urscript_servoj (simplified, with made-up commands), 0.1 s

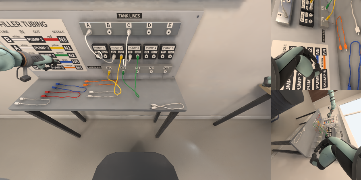R joints -5 75 55 113 151 -115 -24, 339 -443 1152, 45 -11 -88, 26 97 1, 0, tips 15 30 91, 16 48 92, 5 36 62. L joints 36 93 -23 99 93 -49 -11, 556 463 1070, 41 36 -83, -77 62 -12, 0, tips 15 -30 90, 16 -47 91, 6 -36 62. Torso joints 250. Base. Head 0 43. Camera 135 0 1372, 65 0 -76, 0 -100 0
right: servoj([-0.0840, 1.3138, 0.9618, 1.9648, 2.6401, -2.0031, -0.4147])
right: rq_move(255)
right: set_thumb([0.015, 0.030, 0.091])
right: set_index([0.016, 0.048, 0.092])
right: set_middle([0.005, 0.036, 0.062])
left: servoj([0.6288, 1.6168, -0.4019, 1.7254, 1.6247, -0.8556, -0.1919])
left: rq_move(255)
left: set_thumb([0.015, -0.030, 0.090])
left: set_index([0.016, -0.047, 0.091])
left: set_middle([0.006, -0.036, 0.062])
set_torso([0.250])
set_base([0.000, 0.000, 0.0000])
set_head([0.0002, 0.7494])

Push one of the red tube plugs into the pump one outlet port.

right: servoj([-0.0837, 1.3146, 0.9613, 1.9652, 2.6394, -2.0027, -0.4142])
right: rq_move(254)
right: set_middle([0.005, 0.036, 0.063])
left: servoj([0.5444, 1.6046, -0.4290, 1.7050, 1.2833, -0.8013, 0.1443])
left: set_thumb([0.015, -0.030, 0.091])
left: set_index([0.015, -0.048, 0.091])
left: set_middle([0.006, -0.037, 0.062])
